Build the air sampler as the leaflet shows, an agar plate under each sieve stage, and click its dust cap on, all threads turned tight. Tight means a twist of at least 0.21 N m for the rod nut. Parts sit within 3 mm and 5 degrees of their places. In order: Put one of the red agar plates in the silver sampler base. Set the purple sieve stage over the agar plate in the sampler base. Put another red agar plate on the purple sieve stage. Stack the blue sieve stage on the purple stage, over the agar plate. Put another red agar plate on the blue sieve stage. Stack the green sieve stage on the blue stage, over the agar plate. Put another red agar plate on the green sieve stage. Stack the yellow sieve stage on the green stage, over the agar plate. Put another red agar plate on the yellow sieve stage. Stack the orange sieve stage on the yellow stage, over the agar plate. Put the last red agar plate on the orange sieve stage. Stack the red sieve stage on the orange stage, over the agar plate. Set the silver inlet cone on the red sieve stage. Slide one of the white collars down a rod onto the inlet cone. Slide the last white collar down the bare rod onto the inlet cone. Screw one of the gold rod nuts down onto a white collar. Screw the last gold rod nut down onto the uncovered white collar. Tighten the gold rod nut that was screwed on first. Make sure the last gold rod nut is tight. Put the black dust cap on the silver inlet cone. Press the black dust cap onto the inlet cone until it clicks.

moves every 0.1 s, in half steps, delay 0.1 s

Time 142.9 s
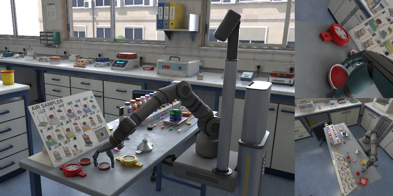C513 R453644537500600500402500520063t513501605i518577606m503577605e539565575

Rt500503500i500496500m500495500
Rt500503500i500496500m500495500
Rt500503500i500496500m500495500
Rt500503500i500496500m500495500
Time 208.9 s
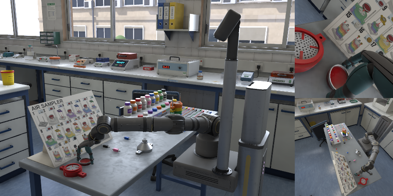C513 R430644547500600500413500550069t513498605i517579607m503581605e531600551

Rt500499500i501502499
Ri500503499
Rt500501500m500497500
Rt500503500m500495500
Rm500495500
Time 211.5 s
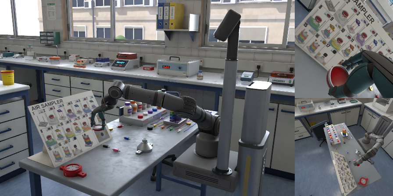C513 R445606566499600500419500558052t513508605i517577608m503570605e544578550

R587448612501510498500
R588456615501510498500
R587460617502510501500
R589466617502510501500
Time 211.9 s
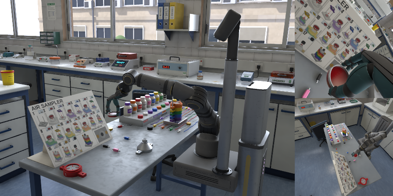C513 R462595589500600499423500564052t513508605i517577608m503570605e559565552

R589470617503510499500t498508499m501492499e545470516
R591474618501510498500e536476517
R591476620501510498500e529478519
R591478620501510498500e526478522
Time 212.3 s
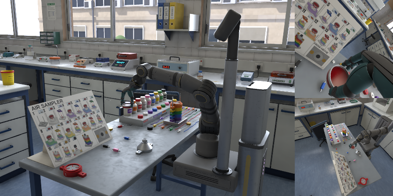C513 R477591607500600500426500568053t512508605i517577608m503570606e565561554

R591482620501510498500e521478525
R591486618500510500500e516480527
R591488620500510500500
R591490620500512500500
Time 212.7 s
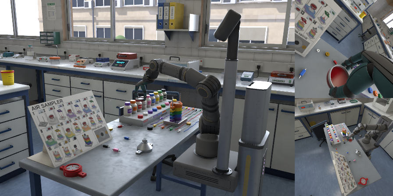C513 R496587631499600499431500572053t512508604i517577608m503570606e570556560

R591490620501512498500
R591492618501510498500e502480547
R591494618503510499500
R591496618502510501500
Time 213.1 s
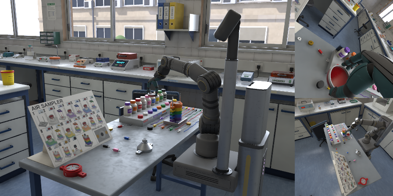C513 R512585652500600499436500577053t512508604i517577608m503570606e571552569

R591498620500510500500
R591498620500510500500
R592502621501510498500
R591510618501510498500
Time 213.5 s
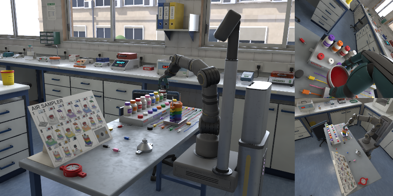C513 R529585673499600499441500581053t512508604i517577608m503570606e574548584

R588520615501510498500
R581544606502510501500
R568568588502510501500
R543586556502510501500
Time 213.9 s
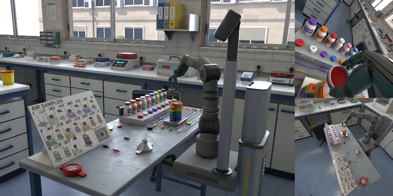C513 R543588691500600499445501584053t512508604i517577608m503570606e578548596

R518584526
R502558505
R498528499501502498500
hold
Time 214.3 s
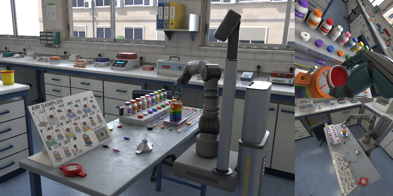C513 R549603699500600500449500586053t512508604i517577608m503570606e580548601

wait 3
Rt500508500
R498500499
hold
hold
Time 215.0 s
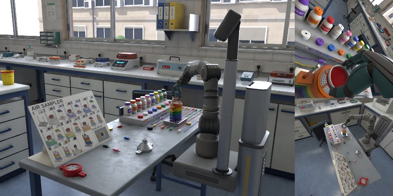C513 R549604698500600500449500586053t512508605i517577608m503570606e580548601

hold
R497504501499500502500
R497508501499500504500
R497516501
R500522500
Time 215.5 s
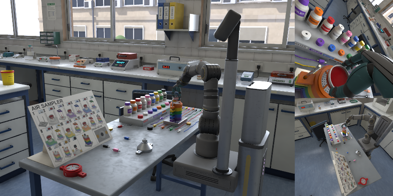C513 R549604698499600500449500586053t512508605i517577608m503570606e580548601

R500522500
R500520500
R497514501
R499510502
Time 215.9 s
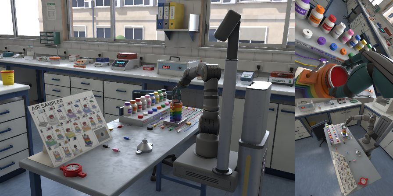C513 R549608698499600499449500586053t512508605i517577608m503570606e580548602

hold
R500502500
hold
hold
R499502502t500504500m500496499
